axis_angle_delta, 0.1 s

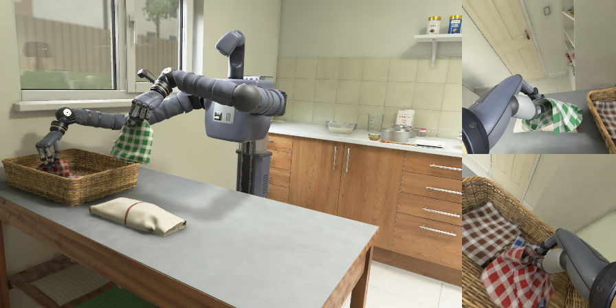R 703 -396 101, -3 12 -99, 95 31 1, 0, tips 14 37 125, 23 49 125, 6 52 127, -10 43 56, -22 42 51. L 599 22 302, 28 -23 -93, -88 -45 -15, 0, tips 14 -35 125, 25 -49 125, 6 -50 126, -10 -43 56, -22 -42 51. Base. Camera 1270 1048 463, -74 -64 -21, -66 75 4

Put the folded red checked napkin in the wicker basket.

right position: 1.0 0.2 -1.2; rotation: -0.24 -0.97 -0.09 2.5; thumb: 0.6 4.3 -2.4; index: -0.6 -2.0 -1.0; middle: -0.3 -2.2 -1.4; ring: 0.0 0.0 0.0; little: 0.0 0.0 0.0
left position: 0.0 0.0 0.0; thumb: 0.6 -4.3 -2.3; index: -0.9 2.0 -1.1; middle: -0.2 2.0 -1.2; ring: 0.0 0.0 0.0; little: 0.0 0.0 0.0
base: 0.0 0.0 0.0
